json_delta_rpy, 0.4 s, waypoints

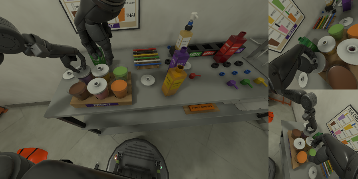R 364 146 270, 0 0 -100, 51 86 0, 37, tips 15 21 125, 24 73 125, 7 73 126, -10 40 66, -21 40 59. L 439 339 133, 1 0 -100, -94 34 -1, 16, tips 15 -31 124, 23 -62 125, 6 -63 125, -10 -43 56, -22 -42 51. Base. Head 10 45. Camera 166 16 427, 54 12 -83, 17 -98 -3

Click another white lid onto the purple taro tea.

{"right": {"position": {"x": -0.2, "y": 0.3, "z": -0.1}, "rotation": {"roll": -0.1, "pitch": 0.1, "yaw": 0.0}, "thumb": {"thumb_x": 0.2, "thumb_y": -0.9, "thumb_z": -0.1}, "index": {"index_x": 0.0, "index_y": 0.1, "index_z": 0.0}, "middle": {"middle_x": 0.0, "middle_y": 0.1, "middle_z": 0.0}, "ring": {"ring_x": 0.0, "ring_y": 0.0, "ring_z": 0.1}, "little": {"little_x": -0.5, "little_y": 0.0, "little_z": -0.7}}, "left": {"position": {"x": -1.7, "y": 0.4, "z": -16.5}, "rotation": {"roll": 0.1, "pitch": 0.7, "yaw": -0.1}, "grip": 0.02, "thumb": {"thumb_x": 1.8, "thumb_y": -15.8, "thumb_z": -4.9}, "index": {"index_x": -1.2, "index_y": 7.6, "index_z": -2.3}, "middle": {"middle_x": -0.2, "middle_y": 7.5, "middle_z": -2.7}, "ring": {"ring_x": -0.1, "ring_y": -0.2, "ring_z": -0.1}, "little": {"little_x": 1.1, "little_y": 0.8, "little_z": 1.5}}, "base": {"forward": 0.0, "left": 0.3, "turn_left": 0.0}, "head": {"pan": -0.1, "tilt": 0.0}}
